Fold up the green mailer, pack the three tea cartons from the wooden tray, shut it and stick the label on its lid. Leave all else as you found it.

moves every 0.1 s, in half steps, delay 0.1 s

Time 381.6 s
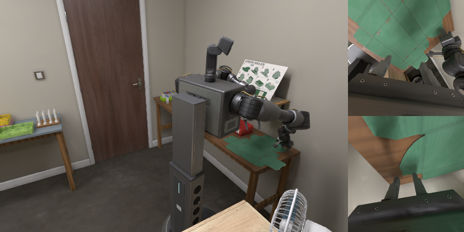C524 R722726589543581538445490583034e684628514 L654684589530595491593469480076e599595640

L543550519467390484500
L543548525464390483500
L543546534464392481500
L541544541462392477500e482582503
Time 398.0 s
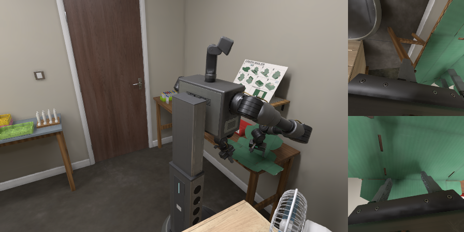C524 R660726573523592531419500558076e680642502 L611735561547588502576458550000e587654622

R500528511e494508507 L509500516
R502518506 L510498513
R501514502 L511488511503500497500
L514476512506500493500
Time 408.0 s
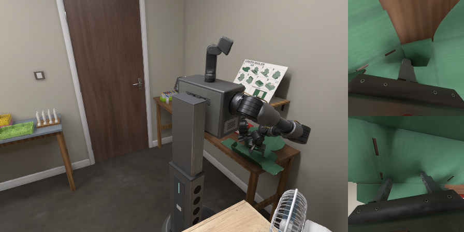C524 R660729575523591533419500558076e680643503 L649726601535594506594466492000e586636643

L465432536e482454551
L478424531
L487426525
L494450516
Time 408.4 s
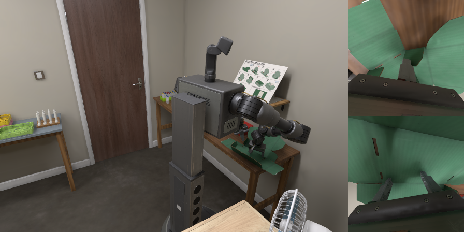C524 R660729575523592533419500558076e680643502 L642712608535593506593465492000e583627652

L498480510
hold
hold
hold
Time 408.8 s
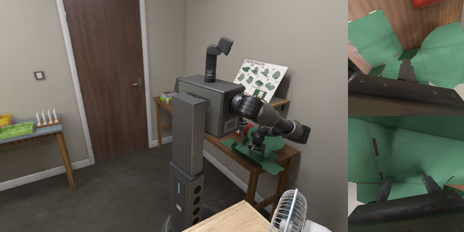C524 R660729575523592533419500558076e680643502 L642707609535594506594466492000e583625653

hold
L502500499
L504500498
hold
hold
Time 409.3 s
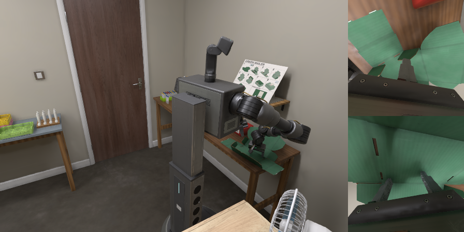C524 R660729575524592533419500558076e680643502 L642707609535594506594466492000e583625653

hold
L492502482488490503540
L482502462477482508540
L474504450469476509540
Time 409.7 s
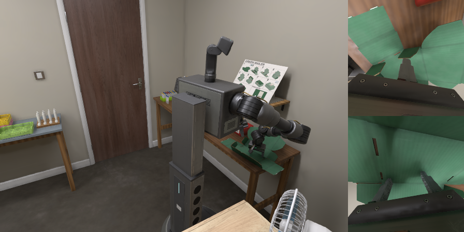C524 R660729575523592533419500558076e680643502 L640707605533594501594467500005e583627653

L474502450469476509540
L474504450469474509540
L476504447467474510540
L474508444463472509539
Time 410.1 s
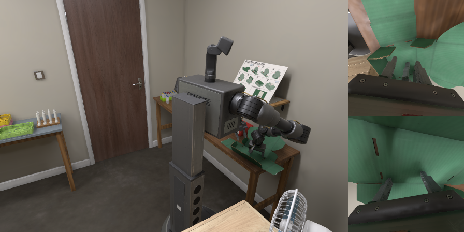C524 R660729575523592533419500558076e680643502 L635708595528595486594476523062e580632653

L472512438459470511500
L470514434457468512500
L471518436459468511500e455552502
L479538455470478506500
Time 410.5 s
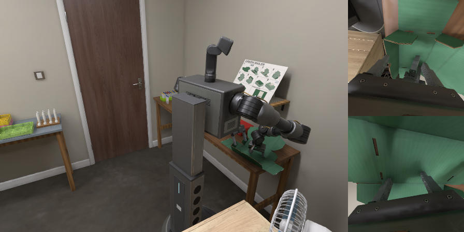C524 R660729575523592533419500558076e680643502 L629710582526590465587493548087e572642654

L491558478482488503500
L499574494
L504574500
L505550502500500500500
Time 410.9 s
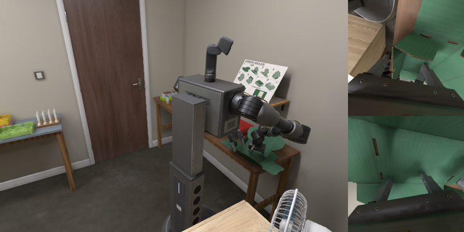C524 R660729575523592533419500558076e680643502 L628723579527587460585498553087e566651651

L503522501
hold
hold
hold
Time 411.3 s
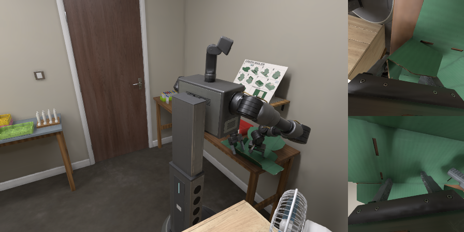C524 R660729575523592533419500558076e680643502 L628726579527587460585498553087e566653650

L501500502500500500460
L501500502500500500460
L501500502500500500460
L501500502500500500460
L501500502500500500460
L503502501500500500460
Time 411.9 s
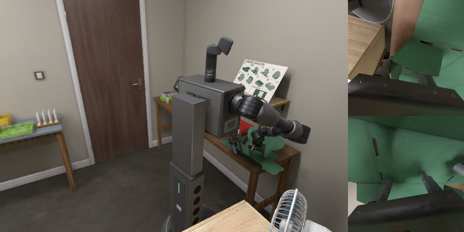C524 R660729575524592533419500558076e680643502 L628726579527587460585498553048e566653650

L503502501500500500460
L502502499500500500460
L500502500500500500460
hold
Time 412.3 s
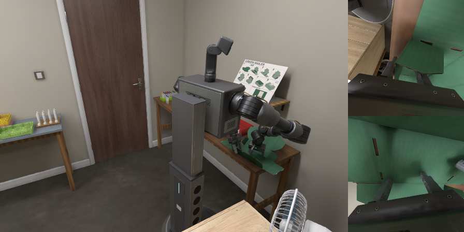C524 R660729575524592533419500558076e680643502 L628726579527587460585498553042e566653650

L503500501500500500460
hold
hold
hold
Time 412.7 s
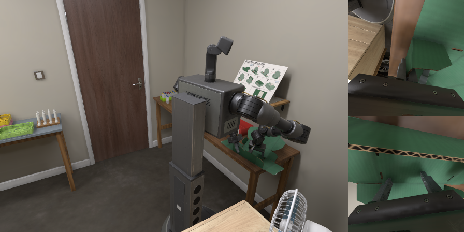C524 R660729575524591533419500558076e680643502 L628726579527587460585498553003e566653650

R499490498 L503504503
R503450501498502501500 L503510503
R508410503498502501500e522450521 L503512501
R508396503e527436528
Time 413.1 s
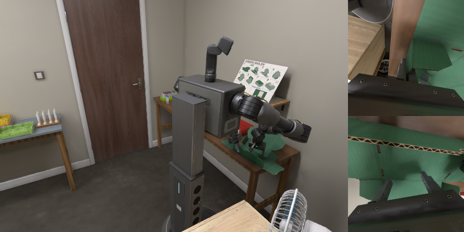C524 R660721575523592532419500559076e682639504 L628726579527587460585498553003e566653650

R500414485497488499500
R489448459498468496500
R478478433498448496500
R472494418498438494500
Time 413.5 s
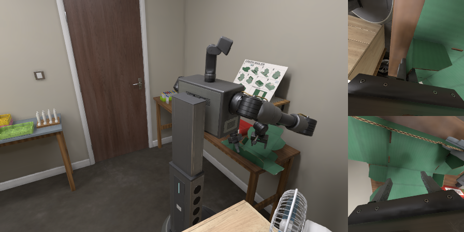C524 R658708568518592535409502542076e686631497 L628726579527588460585498553003e566653650

R469500416498436494500
R466502415496436495500
R465502417497434497500
R466502415498434496500
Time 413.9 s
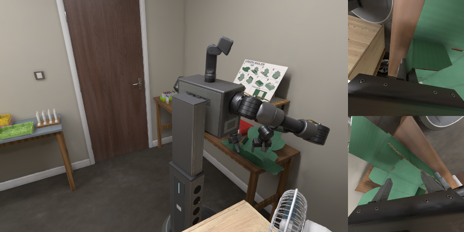C524 R651708551505592538400506498076e686631475 L628726579528588460585498553003e566653650

R467502412498432496500
R468502414498434494500e484478411
R474502433498448496500e488478436
R485502465499472498500
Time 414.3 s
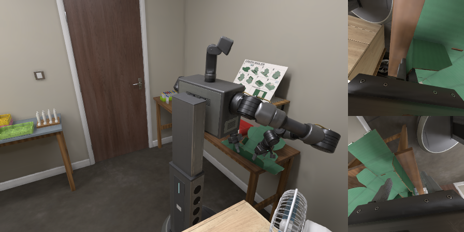C524 R644708534491593537410509457076e683628457 L628726579528588460585497553003e566653650

hold
R501500502
hold
hold
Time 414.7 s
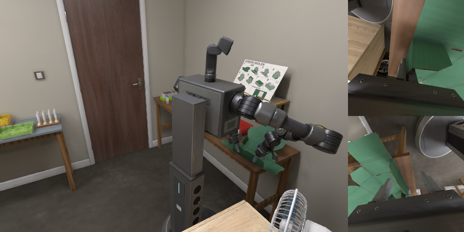C524 R644709532490593536412509453076e683627456 L628726579528588461585497553003e566653650

hold
R503502501
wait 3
R500516489500500500460
R497532484500500500460
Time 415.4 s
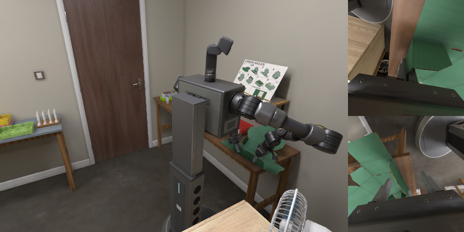C524 R644710532490593536412509453076e682628455 L628726579528588461585497553003e566653650

R501550487500500500460
R509560501500500500460
R523568518500500500460
R536570535500498500460
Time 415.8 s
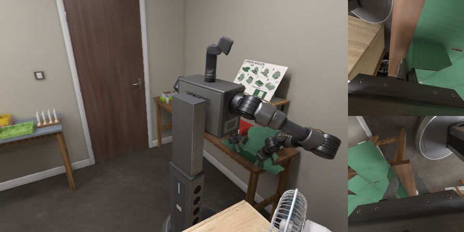C524 R645721532490593536412509453035e679634454 L628726579528588461585497553003e566653650

R549550540499492498465
R558526540497480497500
R556508544496464495500
R547502550493448494500e529484579
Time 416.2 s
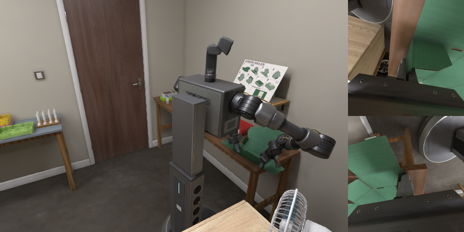C524 R656728540487593533420509441000e681636463 L628726579528588461584497554003e566653650

R532500556492440492500e528484597
R518500562492438492500
R498502566492438492500
R481504562492438492500
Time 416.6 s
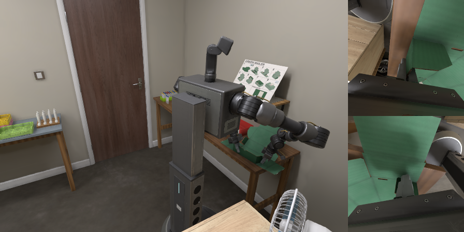C524 R659728551480596521452509413000e686634483 L628726579528588461584497554003e566653650

R462504555494438492500
R451504543494442492500
R444502526495458493500
R447500514497478497500
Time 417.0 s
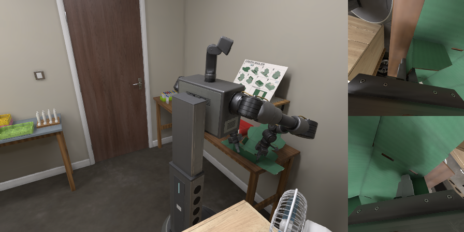C524 R650729560479597509489507401000e684634503 L628726579528588461584497554003e566653650

R465500504
R486502502500498500500
hold
R500502500
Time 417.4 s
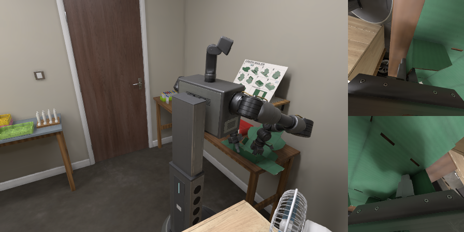C524 R646729561479597508492506400000e683635505 L628726579527588461585497553003e566653650

hold
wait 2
R508498499
R538484488
R569466477e525454468
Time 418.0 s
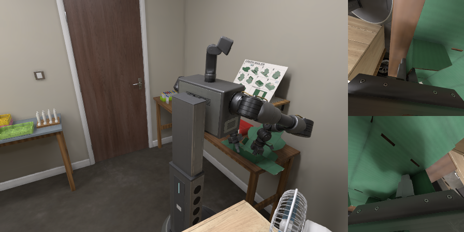C524 R648728560479597508492506400000e684634503 L628726579527588461585497553003e566653649

R570440470e530442457
R551422467502500499500e528440449
R543430469516504491500
R549452473531508480500
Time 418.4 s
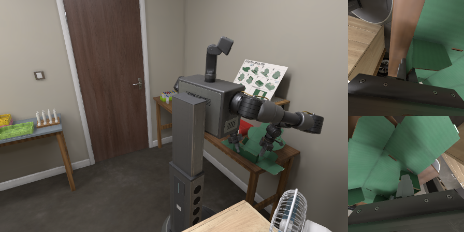C524 R660714553481598512492510401000e690623492 L628726579527588461585497553003e566653650

R556472474545512472500
R555484477548512471500
R539490484534510479500
R519496494
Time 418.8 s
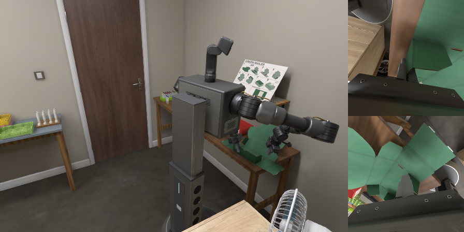C524 R670710548500592539489539409000e687623466 L628726579527588461585497553003e566653650

R504500505504500498500
hold
R501502502 L498512501
R523510503504502498500
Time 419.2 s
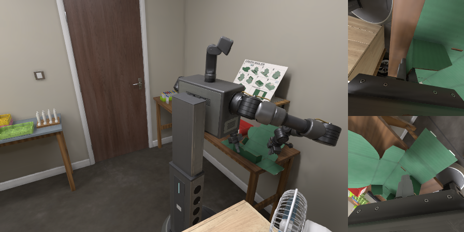C524 R670710549501591541489541409000e687623465 L628726579527588461585497553003e566653650

R560522509508502494500
R593532515512502493500
R605536518516502491500e494510492
R604538519516504491500e495516504
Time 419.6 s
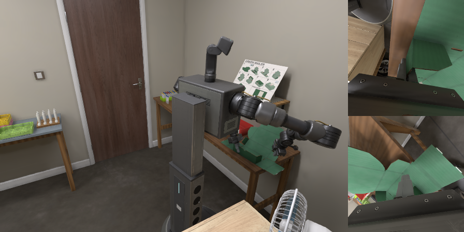C524 R686715551505588548490548413000e686625463 L628726579527588461585497553003e566653650

R602540524514504492500
R577542539510502493500
R544546557
R501540554
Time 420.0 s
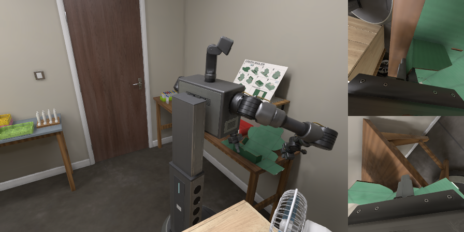C524 R701724558510584554491554417000e685631469 L628726579527588461585497553003e566653650

R469528529
R445510493497502497500
R435494469490500496500
R430484469484498494500
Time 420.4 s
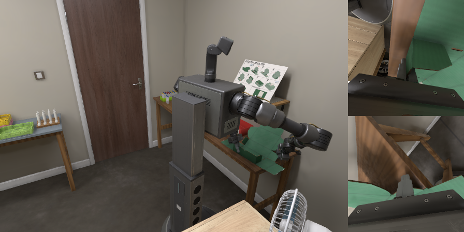C524 R693725559512585551491553415000e684633470 L628726579527588461585497552003e566653650

R417488488482496493500
R410496514480494493500e508502551
R419500541479494492500e509508592
R435512558476496490500
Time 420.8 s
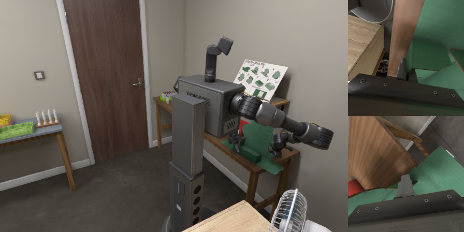C524 R678722559516590540496541409000e686632476 L628726579529588461583497555003e565653650

R450528567476496489500
R462540570479496492500
R481534567487498495500
R491520550
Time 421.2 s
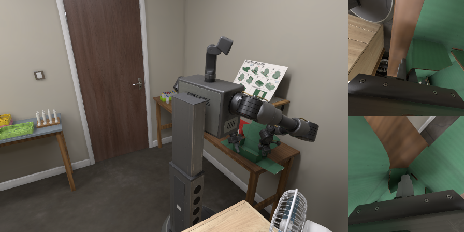C524 R670727571521594528500529404000e683637500 L628726580528588461584498555003e565653650

R498508525498500501500
hold
hold
hold
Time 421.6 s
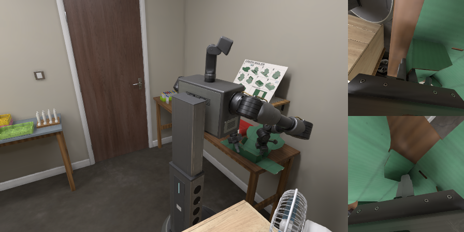C524 R669728574521594527500528404000e682638504 L628726580528588461584497555003e565653650

hold
hold
R503502501
R505490487
R512470462
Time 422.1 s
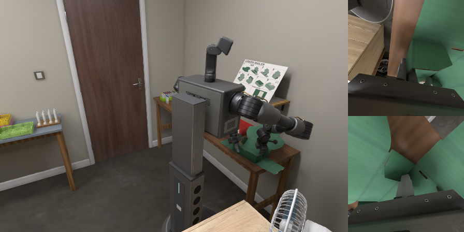C524 R669728574521594528500528404000e683637503 L628726580528588461584497555003e565653650

R519448447
R519436448
R519428462e525444468
R519422472
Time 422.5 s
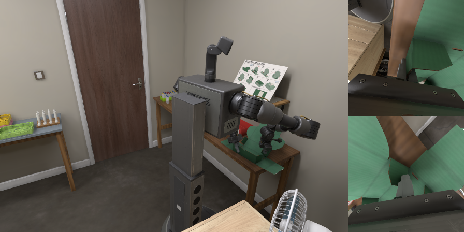C524 R672717565521594528500529404000e688629494 L628726579528587461584497554003e565653650

R516436482
R509466490
hold
hold
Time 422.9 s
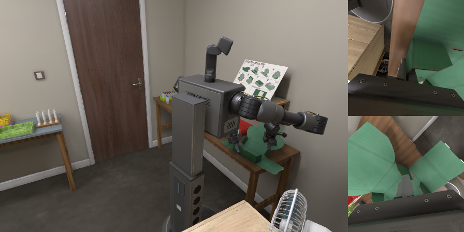C524 R675706561521594528500528404000e690622491 L628726579528587460584497554003e565653650

hold
hold
R496502506490478496540
R489504511480456493500
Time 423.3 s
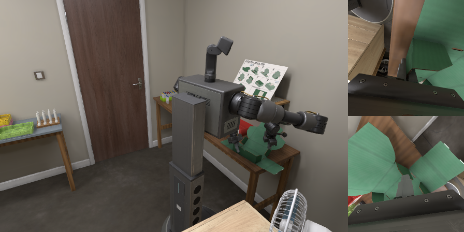C524 R674706562521594526505526404003e690622493 L628726579528587460584497554003e565653650

R488506514476448495500
R490512513475448498500
R498524512475456506500
R507540512474466515500
